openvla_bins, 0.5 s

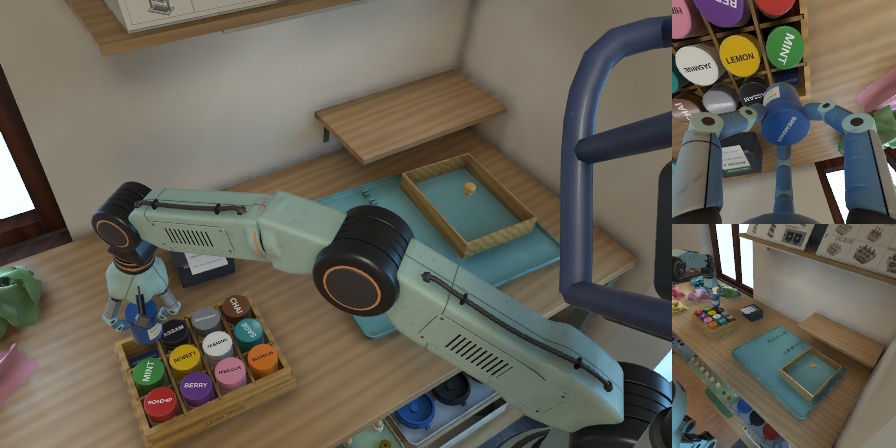R -335 152 961, -18 65 74, -96 -27 0, 46, tips 0 -30 145, 27 16 146, -28 16 146. Base. Camera 974, 5 -71 -71

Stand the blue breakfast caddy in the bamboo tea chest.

116 137 129 128 128 128 57 128 128 128 128 128 128 128 128 128 128 128 128
